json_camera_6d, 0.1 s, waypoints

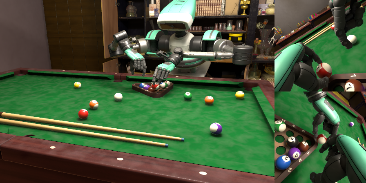R 5 -102 1289, 2 96 29, 80 16 -58, 36, tips 15 12 124, 16 82 126, 7 44 74, -9 41 66, -21 39 60. L 99 -42 1233, -35 93 6, 47 12 87, 22, tips 15 -21 124, 15 -71 125, 7 -44 63, -10 -42 56, -22 -41 51. Base. Camera 396, -2 -96 -29
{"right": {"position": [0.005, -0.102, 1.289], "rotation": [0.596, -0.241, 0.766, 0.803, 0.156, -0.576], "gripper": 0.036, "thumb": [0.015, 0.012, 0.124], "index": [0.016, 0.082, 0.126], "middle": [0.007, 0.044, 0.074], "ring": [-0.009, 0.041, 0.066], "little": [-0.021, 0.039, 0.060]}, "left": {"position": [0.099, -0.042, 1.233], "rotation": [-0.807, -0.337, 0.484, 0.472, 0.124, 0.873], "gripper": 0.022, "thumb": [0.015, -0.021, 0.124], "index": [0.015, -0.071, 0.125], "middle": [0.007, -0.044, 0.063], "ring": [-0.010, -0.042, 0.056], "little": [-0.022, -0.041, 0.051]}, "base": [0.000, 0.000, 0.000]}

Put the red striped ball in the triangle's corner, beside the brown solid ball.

{"right": {"position": [0.005, -0.102, 1.289], "rotation": [0.596, -0.241, 0.766, 0.803, 0.156, -0.575], "gripper": 0.036, "thumb": [0.015, 0.011, 0.124], "index": [0.016, 0.082, 0.126], "middle": [0.007, 0.044, 0.075], "ring": [-0.010, 0.041, 0.065], "little": [-0.021, 0.039, 0.060]}, "left": {"position": [0.105, -0.052, 1.256], "rotation": [-0.799, -0.336, 0.499, 0.488, 0.123, 0.864], "gripper": 0.007, "thumb": [0.016, -0.036, 0.121], "index": [0.017, -0.058, 0.122], "middle": [0.007, -0.044, 0.063], "ring": [-0.010, -0.042, 0.056], "little": [-0.021, -0.040, 0.053]}, "base": [0.000, 0.000, 0.000]}
